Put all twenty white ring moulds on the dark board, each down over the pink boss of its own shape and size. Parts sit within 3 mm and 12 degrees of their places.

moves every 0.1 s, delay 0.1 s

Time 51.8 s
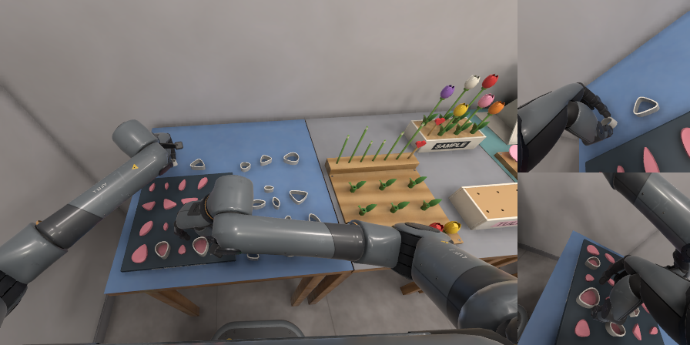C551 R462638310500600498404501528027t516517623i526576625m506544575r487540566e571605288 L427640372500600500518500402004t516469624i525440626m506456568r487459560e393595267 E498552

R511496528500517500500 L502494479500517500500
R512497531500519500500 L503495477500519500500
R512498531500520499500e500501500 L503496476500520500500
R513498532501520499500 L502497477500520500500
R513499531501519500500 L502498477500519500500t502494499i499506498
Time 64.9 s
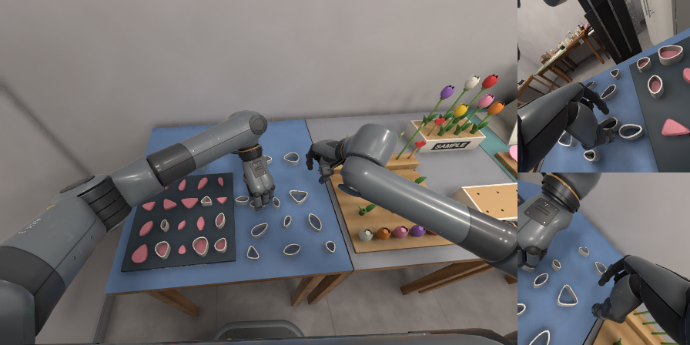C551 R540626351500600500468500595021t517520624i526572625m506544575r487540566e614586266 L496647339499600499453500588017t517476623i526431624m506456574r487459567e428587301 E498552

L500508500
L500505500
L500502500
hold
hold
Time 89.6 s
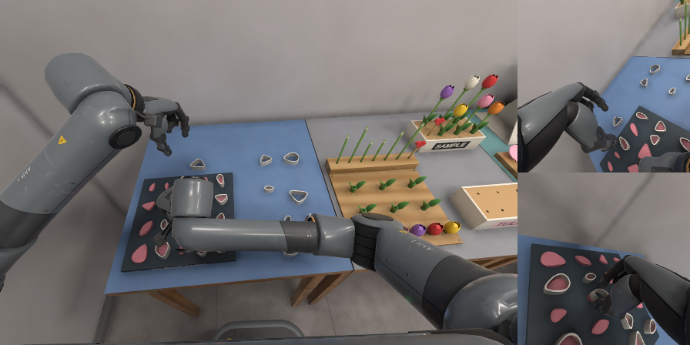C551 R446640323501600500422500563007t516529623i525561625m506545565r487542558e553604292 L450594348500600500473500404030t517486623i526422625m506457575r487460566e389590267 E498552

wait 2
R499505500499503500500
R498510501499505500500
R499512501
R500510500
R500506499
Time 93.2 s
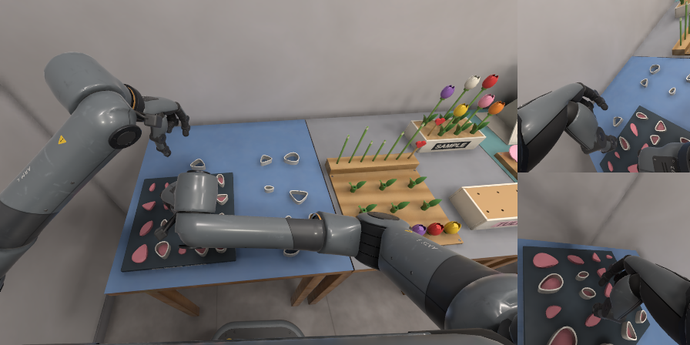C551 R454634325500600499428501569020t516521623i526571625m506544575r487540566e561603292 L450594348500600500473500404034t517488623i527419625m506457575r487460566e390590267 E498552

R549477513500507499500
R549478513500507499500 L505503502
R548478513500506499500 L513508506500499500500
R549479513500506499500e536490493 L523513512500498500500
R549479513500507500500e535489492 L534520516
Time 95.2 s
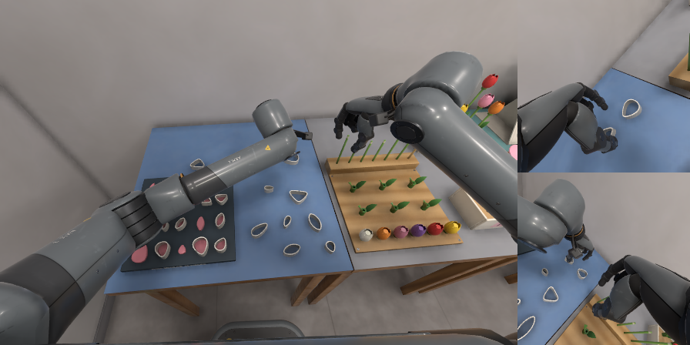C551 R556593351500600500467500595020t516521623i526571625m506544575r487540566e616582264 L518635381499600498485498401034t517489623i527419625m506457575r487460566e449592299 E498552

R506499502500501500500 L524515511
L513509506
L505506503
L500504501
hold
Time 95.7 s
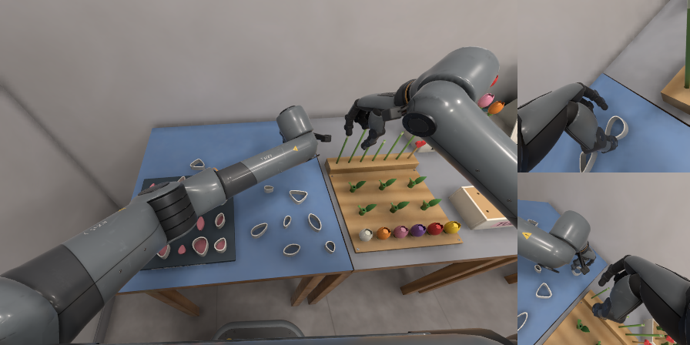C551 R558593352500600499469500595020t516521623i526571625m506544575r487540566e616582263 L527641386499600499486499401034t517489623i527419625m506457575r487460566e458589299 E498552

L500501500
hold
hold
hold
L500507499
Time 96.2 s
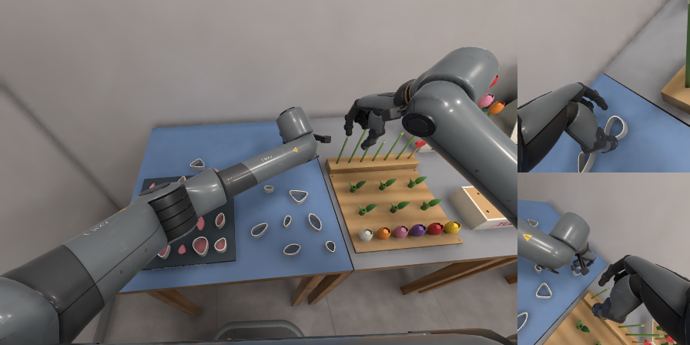C551 R558593352500600499469500595020t516521623i526571625m506544575r487540566e616582263 L528642386500600499486499401034t517489623i527419625m506457575r487460566e458589299 E498552

L501514498
L501516498
L500514500e503499500
L500511500e501497502
L500506500e500498502
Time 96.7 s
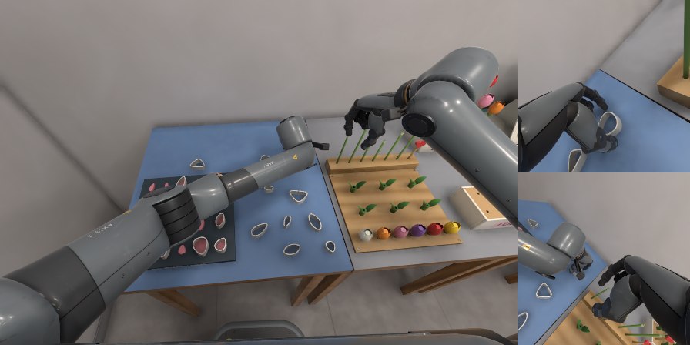C551 R558593352500600499469500595020t516521623i526571625m506544575r487540566e616582263 L528649385499600499486499401034t517489623i527419625m506457575r487460566e460590299 E498552

Le499499501
L499500500
hold
hold
Lt500496500i500503500
Lt500494500i499505500
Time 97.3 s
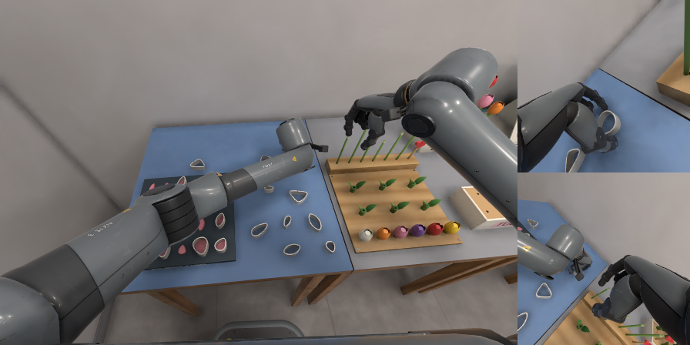C551 R558593352500600499469500595020t516521623i526571625m506544575r487540566e616582263 L528650385500600499486499401034t517489623i527419625m506457575r487460566e460590299 E498552

hold
Lt500496500i499505500
Lt500497500i499505500
Lt500497500i499505500
Lt500499500i500502500
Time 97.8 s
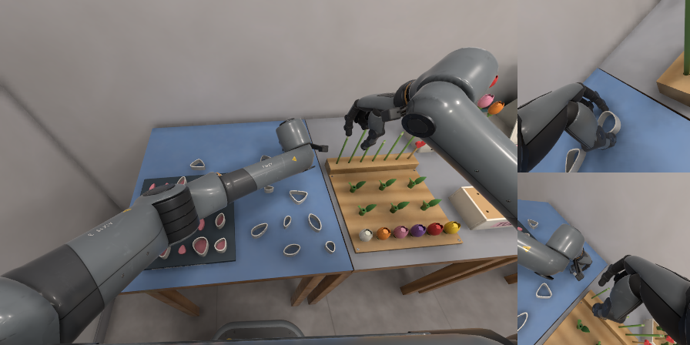C551 R558593352500600499469500595020t516521623i526571625m506544575r487540566e616582263 L528650385500600499486499401025t516483624i526426625m506457575r487460566e459590299 E498552

Lt501495499i500505499m500500498r500500498
L500499500t501494499m500500497r500500497
L500495500t501492499i500507498
L500490500m500500497r500500497
L500483500m500500497r500500497
R500501500500501499500 L499478499m500500497
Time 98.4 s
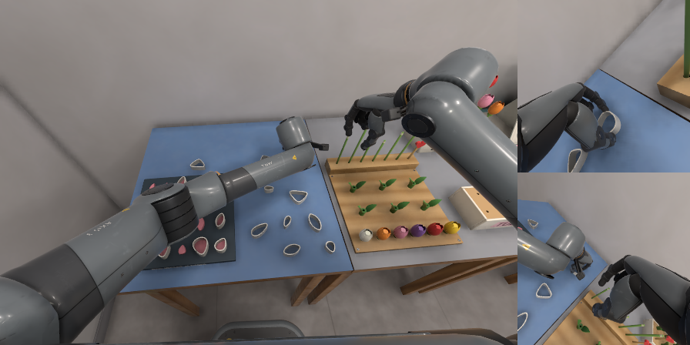C551 R558593352500600499469500595020t516521623i526571625m506544575r487540566e616582263 L528647385500600499486499401024t516482623i526427624m506456571r487460562e458589299 E498552

R499505500499504499500 L492482493500504500500m500500497r500500497
R497510500499507498500 L483489486500508500500
R494517500498511496500 L472494479500513500500i499506499m500500497r500499498
R492522499498515495500 L465494473500517500500
R492524497498516494500 L461496469499519500500e440509487
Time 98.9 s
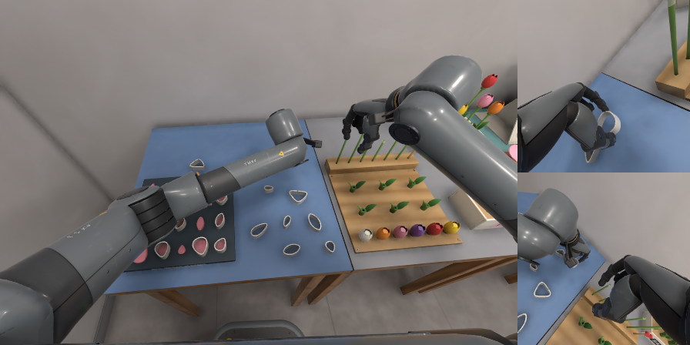C551 R557598352503600497479503598020t516521623i526571625m506544575r487540566e615583265 L521640380500600500476500403024t516482623i526427624m506456567r487459559e445593299 E498552

R492524495498516494500 L461497468499520500500
R493524492499517494500 L462497468499520500500
R494524489499517493500 L462497468499520500500
R493523485499516493500 L461498469499519500500
R493524481499516493500 L461499469499519501500
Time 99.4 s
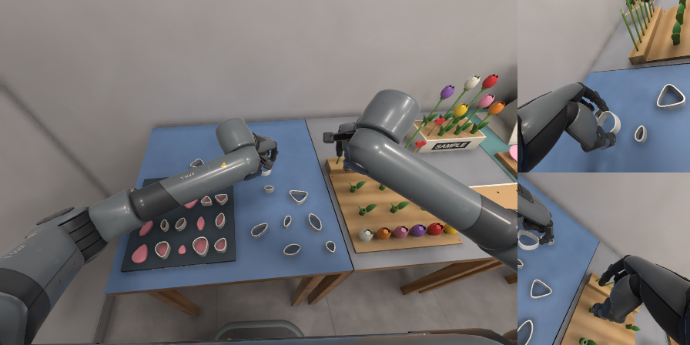C551 R554612348513599491513507599020t516521623i526571625m506544575r487540566e610589270 L499638361500600500440500420024t516482623i526427624m506456566r487459559e410594287 E498552

R493524477500516493500 L461498469499520500500
R494524473500516493500 L462498469499520500500
R494524468500515493500 L463499470499519500500
R492523466500515493500e500494509 L463500470499519500500
R492521466500514494500e514455532 L465500472499517500500
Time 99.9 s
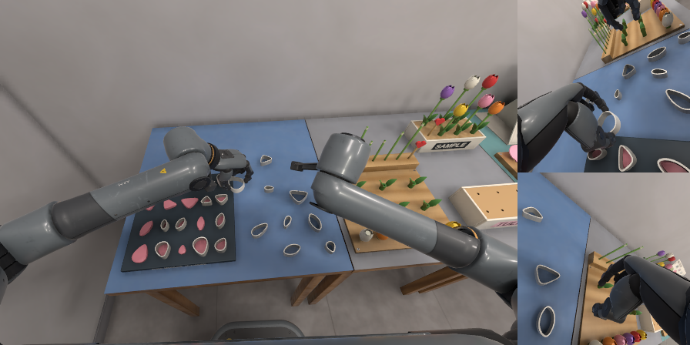C551 R550625333521597486542504591020t516521623i526571625m506544575r487540566e606594271 L479637345499600500416499446024t516482623i526427624m506456566r487459559e389584274 E498552

R496520468500513494500e514433547 L469500475499515500500
R498520466500513494500e500434550 L470500477499515500500
R498520463500514494500e483443550 L468500476499516500500
R498519461500514493500e474456546 L466500474500517500500
R499515468500511494500e472474534 L464501471500518500500
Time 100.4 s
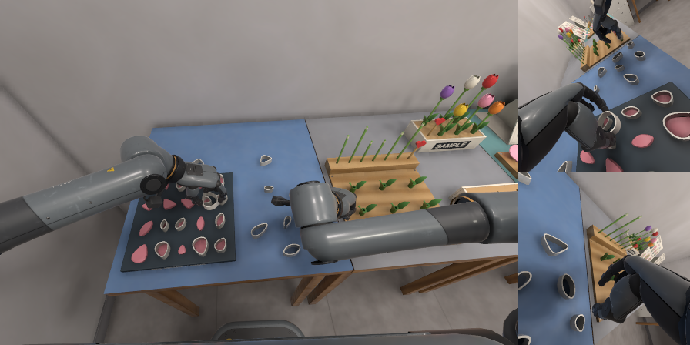C551 R548636314529594483563495578020t516521623i526571625m506544575r487540566e602564296 L461636331499600500404499473024t516482623i526427624m506456566r487459559e377570262 E498552

R499510478499508496500e479485522 L462500470499519500500
R500507489e487491512 L462500470499519500500
R500504496e492493507 L462501470499519500500
R500502500e494493505 L461502470499519500500
R500501500500500500500e496496503 L461503470499519500500
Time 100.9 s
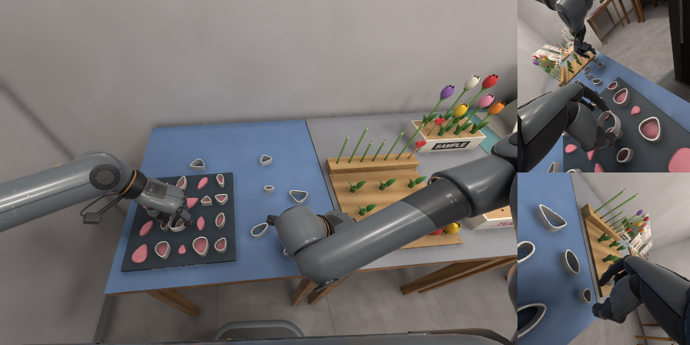C551 R547640306532593480570492571020t516521623i526571625m506544575r487540566e595559303 L442637315499600501400499508024t516482623i526427624m506456566r487459559e372555251 E498552

Re497497502 L460504469499520501500
L462504471500519501500
R500500500 L471504478500514500500
L481505485499509500500
L490505493
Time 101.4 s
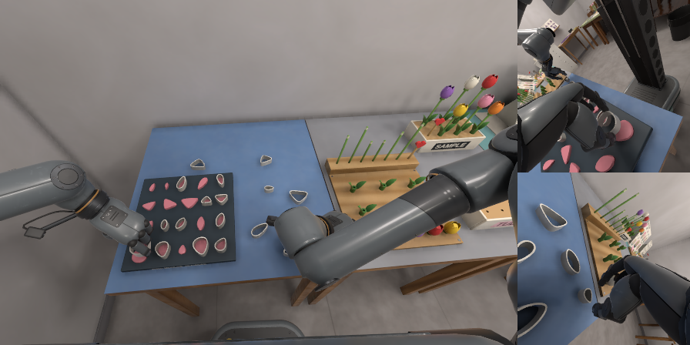C551 R547641306532593480570492571020t516521623i526571625m506544575r487540566e595558304 L424639300500600501407499538024t516482623i526427624m506456566r487459559e371545245 E498552

L496504499
L499503500
L500501500500501500500
hold
hold
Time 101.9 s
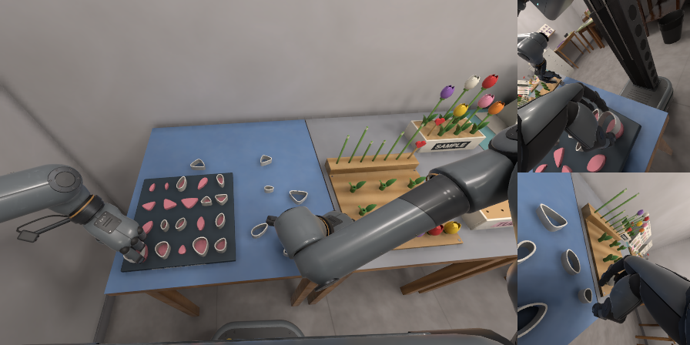C551 R547641306532593480570492571020t516521623i526571625m506544575r487540566e595558303 L422640299499600500409499541024t516482623i526427624m506456566r487459559e371545245 E498552

hold
R499504502500500501500 L500505501500499501500
R498509503 L500509502
R498512501501500501500 L500510502
R499512500 L500508501
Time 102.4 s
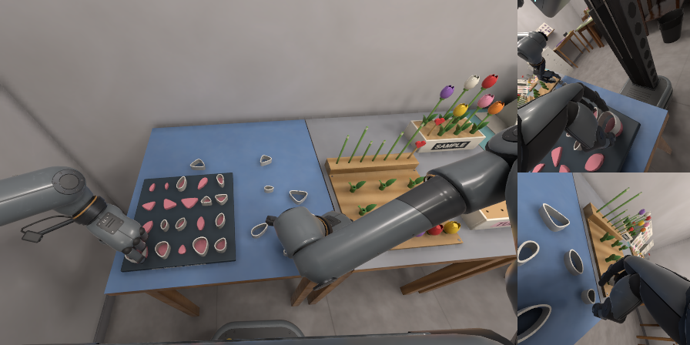C551 R547644307531593480570492571020t516521623i526571625m506544575r487540566e594560304 L422643300499600500408499540024t516482623i526427624m506456566r487459559e371548245 E498552

R500511500 L499507500
R501510500 L500506500
R501507500 L500505500
R500505500 L500503500
L500502500
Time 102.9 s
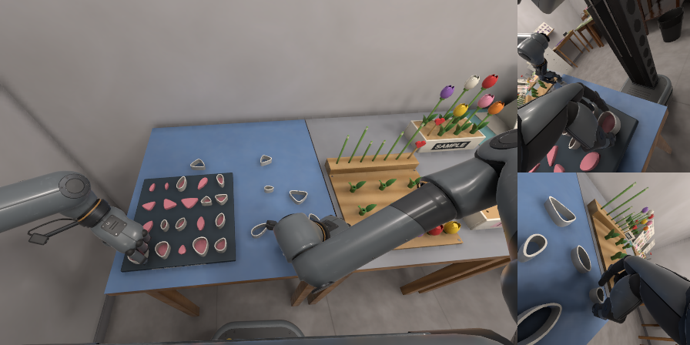C551 R547648307530593480570492571020t516521623i526571625m506544575r487540566e593562304 L422646300499600500408499540024t516482623i526427624m506456566r487459559e371551245 E498552

hold
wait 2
Rt501505500i500496500 Lt501496500i500503500
Lt500501500i500501500
Rt500504500i499495500 Li500499500
Rt500503500i500495500 Lt500502500i500499500
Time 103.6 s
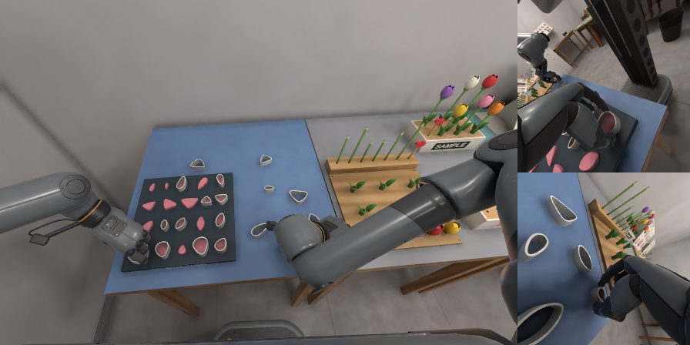C551 R547649307530593480570492571013t517526623i525568625m506544575r487540566e593563304 L422646300498600500408499540026t516483623i526426625m506456566r487459559e371551245 E498552

Rt500503500i500495500 Lt500502500i500498500
Rt500503500i500495500 Lt500503500i500497500
Rt500501499i500498499 Lt500503500i500496500
Rt501505499i500495498m500500498r500500498 Lm500500504r500501504
Rt501506499m500500497r500500497 Lt501501500i500498500m500500506r500501506
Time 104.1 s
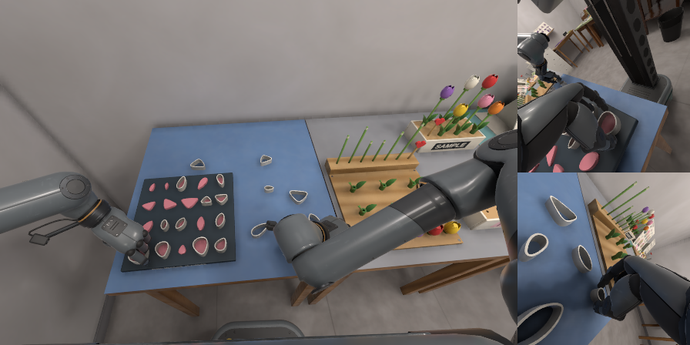C551 R547649307530593480570492571011t517526623i525564625m506544574r487540566e593563304 L422646300498600500408499540031t516487623i526422625m506457566r487459559e371551246 E498552

Rt501507499i500494499 Lm500500506
R500498500m500500497r500500497 L500497500i500499500m500500505r500500504
R500494500m500500497r500500497 L500493500
R500487500m500500497 L500488500m500500502r500500502
R500480500m500500497r500500497 L500481499
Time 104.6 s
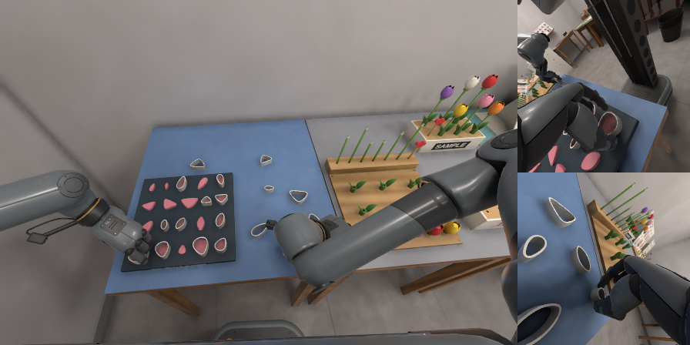C551 R547646307530593481570492571010t516527623i525564625m506544569r487540561e594561303 L422643300498600500408498540032t517487623i526421625m506457574r487460566e371549245 E498552

R497480499500498500500 L502481505501500499500
R491487499500494500500m500500497r500501498e494493505 L506486516502501498500
R483494499500489500500e486496510 L510491530503501497500
R475496499499484500500 L513494543504501496500e503529522
R471497499499482499500 L515496550505501495500
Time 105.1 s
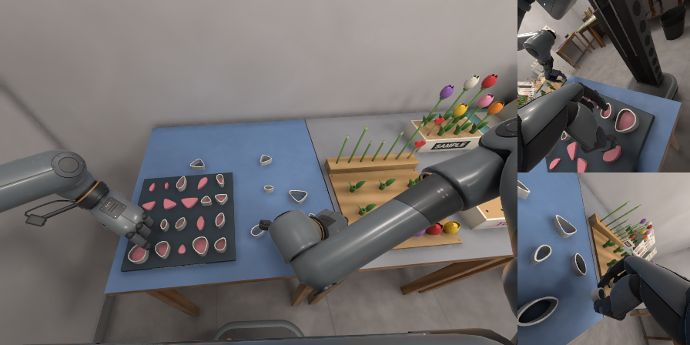C551 R540639307533593485558493581010t516527623i525564625m506544566r487541559e590558307 L426636312502600505409500541032t517487623i526421625m506457574r487460566e371553250 E498552

R471497499500481500500 L517496553506502495500
R472497498501481500500 L518497552506502496500
R472497497500481501500 L518499551506501496500
R472498498500481501500 L517500551506501496500
R472498498500481500500e477494509 L516501552507501496500e522519535
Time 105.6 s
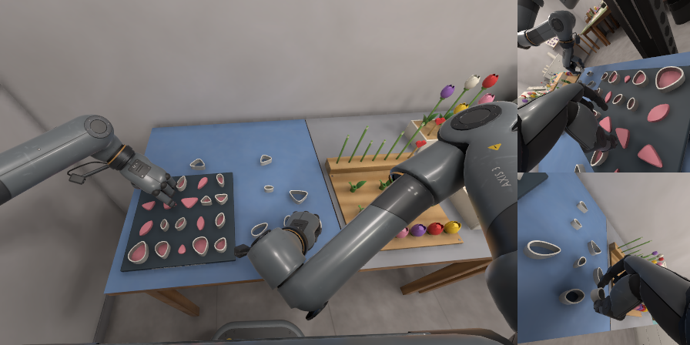C551 R525638306536593498526492596010t516527623i525564625m506544566r487541559e578558312 L435635340511598514410504544032t517487623i526421625m506457574r487460566e379570268 E498552

R472499498500481500500e476492509 L516502552507501495500e525515536
R473499498500481501500 L516503552507501496500
R474499498500481501500 L517504552507501496500
R474498498500481501500 L517505552507502496500
R474498498500481500500 L514506544506501497500
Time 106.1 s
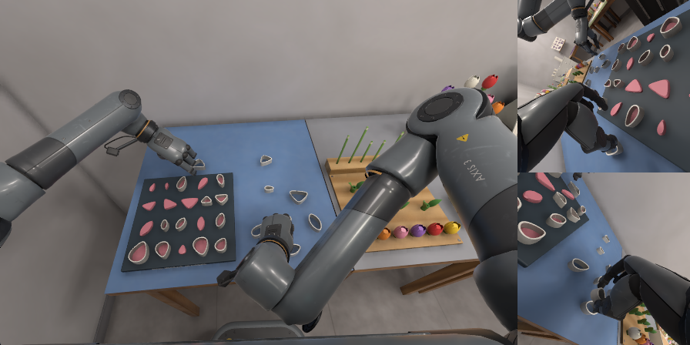C551 R510637306534593511491492599010t516527623i525564625m506544566r487541559e567555316 L444638369520595524412506547032t517487623i526421625m506457574r487460566e396578288 E498552

R474498498500480500500e484489504 L510507532504500498500
R475499498500481501500e484488503 L505507518503500499500
R476499497500481501500e486489502 L501505507
R477499498500481500500e488489502
R477499498500481500500e490488501 L499501500e499498500
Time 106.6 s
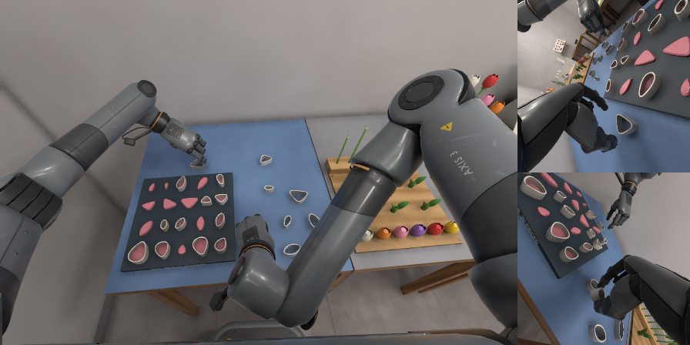C551 R496636305529593523456491590010t516527623i525564625m506544566r487541559e559549317 L448640378522593528413506548032t517487623i526421625m506457574r487460566e405578295 E498552

R478499498500481501500e492488502 L499501500
R478499499500481501500 L500500500
R479500499500481500500
R479499499500481500500
R480499499500481501500
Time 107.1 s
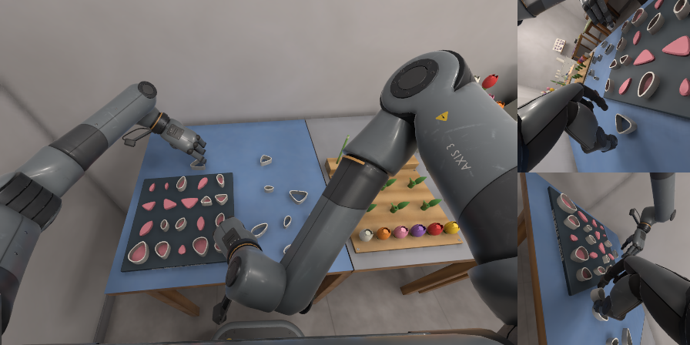C551 R484636305519593532428491569010t516527623i525564625m506544566r487541559e554544317 L447641378522593528412506548032t517487623i526421625m506457574r487460566e405578295 E498552

R480500498499481501500e496488499
R481500499499481500500
R481500499500481500500
R482500499500481501500
R483500499500481501500e499491499
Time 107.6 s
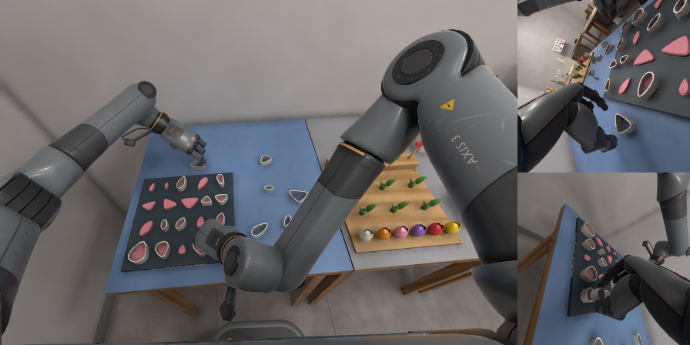C551 R473636304506593536408491539010t516527623i525564625m506544566r487541559e553539317 L447641378522593528412506548032t517487623i527421625m506457574r487460566e405578295 E498552

R484500499500481500500
R483500499500481500500
R483500500499481501500
R484501500499480501500
R485501500500480500500
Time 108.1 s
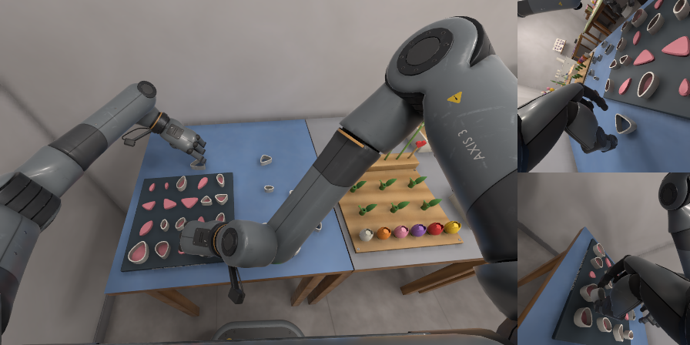C551 R464636304493593536401491504010t516527623i525564625m506544566r487541559e553536317 L447640378522593528412506548032t517487623i526421625m506457574r487460566e405578295 E498552

R485501500500481500500e498500500
R485501500500481500500
R485501499500481500500
R485501499499481500500
R486502500499481500500
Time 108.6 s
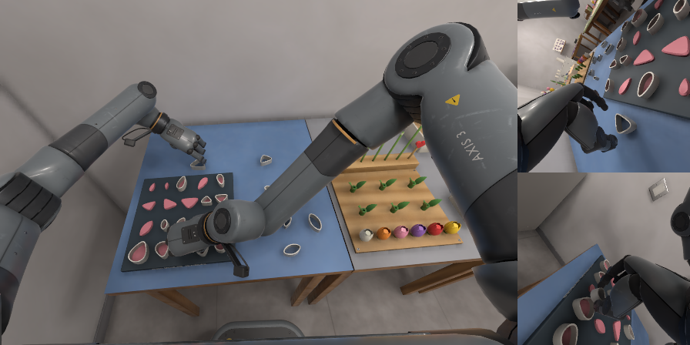C551 R455637303481593532405491469010t516527623i525564625m506544566r487541559e553539317 L447641378522593528412506548032t517487623i526421625m506457574r487460566e405578295 E498552

R486502500500481501500
R485503500500481501500
R487503500500484500500
R491503500500488500500
R495504499499493500500
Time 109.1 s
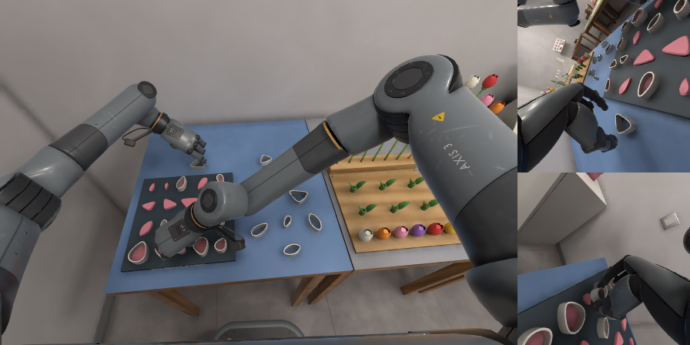C551 R448638303472593526418491443010t516527623i525564625m506544566r487541559e552546317 L447641378522593528412506548032t517487623i527421625m506457574r487460566e405578295 E498552

R498504499
R500503500
hold
hold
hold
R502503502500502501500 L501509499
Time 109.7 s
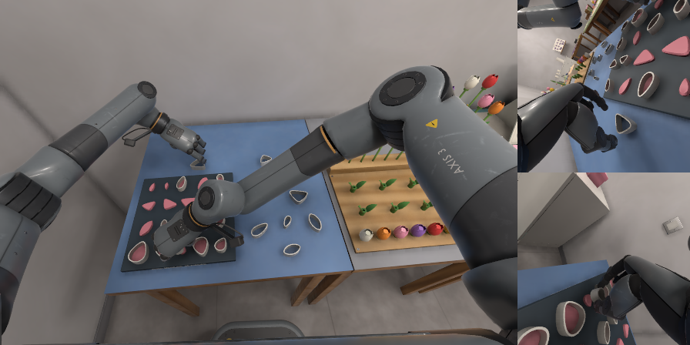C551 R447640303471593523421491440010t516527623i525564625m506544566r487541559e552549317 L447641378522593528412506548032t517487623i527421625m506457574r487460566e405578295 E498552

R504507503500503501500 L501518498
R503508503 L501520499
R501508501500501500500 L501515500
R499507500 L500510500
R500506500 L499506500
